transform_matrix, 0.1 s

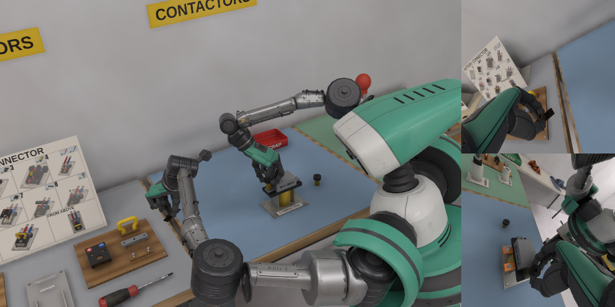R 521 -92 119, 1 -1 -100, -92 -38 0, 18, tips 14 30 124, 24 64 125, 6 62 124, -10 43 56, -22 42 51. L 675 180 121, 0 -1 -100, -100 7 0, 8, tips 14 -35 124, 23 -59 125, 6 -57 125, -10 -43 56, -22 -42 51. Base. Camera -110 856 896, 54 -67 -51, -81 -58 -9
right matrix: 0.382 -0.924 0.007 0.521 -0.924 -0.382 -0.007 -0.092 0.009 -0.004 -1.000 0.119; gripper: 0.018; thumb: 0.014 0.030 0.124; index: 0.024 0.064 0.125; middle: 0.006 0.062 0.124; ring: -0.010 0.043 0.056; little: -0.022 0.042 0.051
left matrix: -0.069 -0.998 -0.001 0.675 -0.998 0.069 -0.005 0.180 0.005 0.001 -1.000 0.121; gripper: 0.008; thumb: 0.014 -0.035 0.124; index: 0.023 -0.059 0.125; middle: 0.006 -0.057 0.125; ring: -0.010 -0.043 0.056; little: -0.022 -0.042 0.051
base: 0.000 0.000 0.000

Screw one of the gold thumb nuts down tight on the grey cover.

right matrix: -0.122 -0.992 0.006 0.519 -0.992 0.122 -0.002 -0.094 0.001 -0.006 -1.000 0.118; gripper: 0.003; thumb: 0.016 0.044 0.120; index: 0.023 0.058 0.123; middle: 0.006 0.060 0.123; little: -0.021 0.042 0.051
left matrix: -0.069 -0.998 -0.001 0.674 -0.998 0.069 -0.005 0.180 0.005 0.000 -1.000 0.122; gripper: 0.000; thumb: 0.015 -0.045 0.121; index: 0.023 -0.052 0.123; middle: 0.006 -0.051 0.123; ring: -0.010 -0.044 0.055; little: -0.021 -0.042 0.051
